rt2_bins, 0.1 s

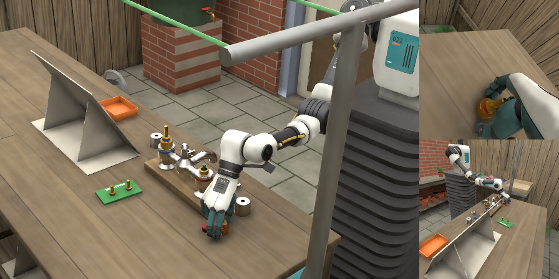R 641 -136 16, 0 0 -100, 96 29 0, 55, tips 14 12 124, 24 82 125, 6 82 125, -10 41 61, -22 40 55. Base. Camera 1471 617 949, -62 -60 -51, -71 71 2

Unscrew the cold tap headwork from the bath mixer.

0 128 128 137 128 128 128 109 128 128 128 128 128 128 128 128 128 128 128 128 128 128 129 128 128 128
